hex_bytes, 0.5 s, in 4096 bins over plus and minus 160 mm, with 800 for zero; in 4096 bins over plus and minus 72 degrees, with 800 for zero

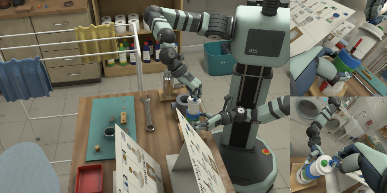R 160 723 901, 10 99 1, 80 -8 -59, 3, tips 12 31 104, 20 48 106, 5 46 104, -9 36 47. L 166 858 911, -91 8 40, 41 2 91, 52, tips 16 -8 105, 20 -73 107, 6 -72 105, -9 -37 47. Base. Camera 950, -3 62 78, 100 6 0

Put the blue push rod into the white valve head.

7FC7FB85C800800800EDE7F77A181A81C8718258038208088008008008008008008008008008B2800800800800800800800800800800800800800800800
